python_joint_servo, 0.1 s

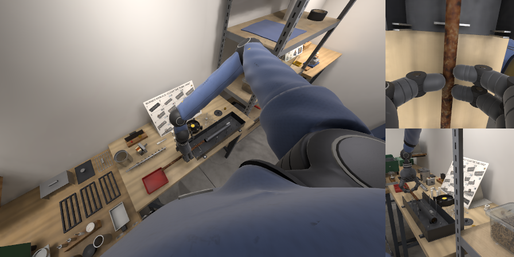R joints 84 31 -125 125 -59 -25 -15, 476 -127 892, -1 2 -100, -97 -23 1, 9, tips 0 -18 159, 15 14 160, -15 13 161. Torso joints 921. Base. Head -24 55. Camera 123 -37 1726, 52 -23 -82, -41 -91 0
arm.servo_j([1.464, 0.543, -2.182, 2.180, -1.033, -0.434, -0.267])
arm.gripper.move(0.009)
arm.move_thumb(0.000, -0.018, 0.159)
arm.move_index(0.015, 0.014, 0.160)
arm.move_middle(-0.015, 0.013, 0.161)
torso.move(0.921)
base.move(0.000, 0.000, 0.000)
head.move(-0.417, 0.957)

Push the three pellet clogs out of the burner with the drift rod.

arm.servo_j([1.448, 0.539, -2.191, 2.163, -1.018, -0.447, -0.281])
arm.gripper.move(0.000)
arm.move_thumb(0.000, -0.005, 0.151)
arm.move_index(0.015, 0.004, 0.154)
arm.move_middle(-0.015, 0.002, 0.154)
